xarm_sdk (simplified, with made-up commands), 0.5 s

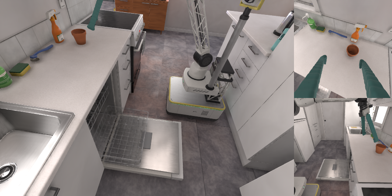R 1014 375 1089, 44 13 -89, 27 -96 -1, 190. Camera 501 1443 1472, 5 -71 -71, -99 -14 7
arm.set_servo_cartesian([1014.4, 374.8, 1089.2, -179.3, -27.3, 15.4])
arm.set_gripper_position(850)

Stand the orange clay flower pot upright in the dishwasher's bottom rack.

arm.set_servo_cartesian([1113.4, 321.7, 1051.3, -180.0, -29.9, 16.6])
